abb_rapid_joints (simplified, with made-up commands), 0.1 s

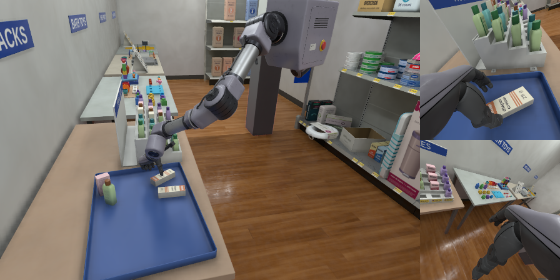R joints 24 37 132 -142 110 -155, 432 -248 468, 0 0 -100, 100 0 0, 96, tips 15 -12 123, 26 105 124, 5 106 125, -16 106 122, -40 102 103. L joints -19 49 73 95 -32 -38, 312 554 75, 0 -25 -97, -100 -2 0, 62, tips 15 -8 124, 24 -85 126, 5 -85 126, -11 -40 66, -27 -37 59. Torso joints 756. Base. Camera -573 1117 742, 62 -64 -44, -71 -71 3
T_ROB_R: MoveAbsJ [23.5,36.9,131.7,-141.6,110.0,-154.8], v10, fine, tool0;
T_ROB_R: g_MoveTo 96.0;
T_ROB_R: Set_thumb [15.0,-12.0,123.1];
T_ROB_R: Set_index [25.9,105.4,124.4];
T_ROB_R: Set_middle [5.0,106.3,125.3];
T_ROB_R: Set_ring [-16.1,106.2,121.7];
T_ROB_R: Set_little [-39.7,102.0,103.2];
T_ROB_L: MoveAbsJ [-19.4,49.2,72.9,95.3,-31.9,-37.8], v10, fine, tool0;
T_ROB_L: g_MoveTo 61.6;
T_ROB_L: Set_thumb [15.0,-8.4,124.3];
T_ROB_L: Set_index [23.9,-84.9,125.5];
T_ROB_L: Set_middle [5.0,-85.0,125.7];
T_ROB_L: Set_ring [-11.3,-39.8,65.8];
T_ROB_L: Set_little [-27.0,-37.4,59.3];
Set_torso [756.0];
Set_base [0.0,0.0,0.0];

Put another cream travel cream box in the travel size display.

T_ROB_L: MoveAbsJ [-14.4,46.6,64.8,98.4,-34.9,-45.9], v400, fine, tool0;
T_ROB_L: g_MoveTo 62.0;
T_ROB_L: Set_thumb [14.9,-8.7,124.3];
T_ROB_L: Set_index [24.2,-84.7,125.5];
T_ROB_L: Set_middle [5.0,-84.8,125.7];
T_ROB_L: Set_ring [-11.4,-39.7,65.8];
T_ROB_L: Set_little [-27.3,-37.5,59.1];
